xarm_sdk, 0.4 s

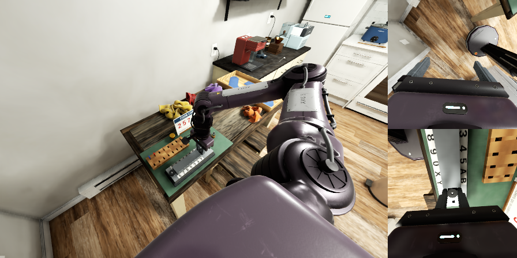R 377 -337 74, 0 0 -100, 100 -2 0, 24. L 468 275 367, 0 0 -100, -74 -67 0, 110. Base. Head -42 48. Camera 114 -54 660, 50 -45 -74, -67 -75 0
right.set_servo_cartesian([376.6, -336.6, 73.6, 179.9, 0.0, 88.9])
right.set_gripper_position(184)
left.set_servo_cartesian([468.0, 274.6, 366.8, 179.9, 0.0, -47.9])
left.set_gripper_position(850)
base.move(0.0, 0.0, 0.0)
head.move(-41.8, 47.9)

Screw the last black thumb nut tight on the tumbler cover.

right.set_servo_cartesian([376.8, -336.5, 72.8, 179.8, 0.1, 88.9])
right.set_gripper_position(308)
left.set_servo_cartesian([468.3, 274.6, 366.6, 179.9, 0.0, -47.9])
base.move(-0.2, -0.2, 0.0)
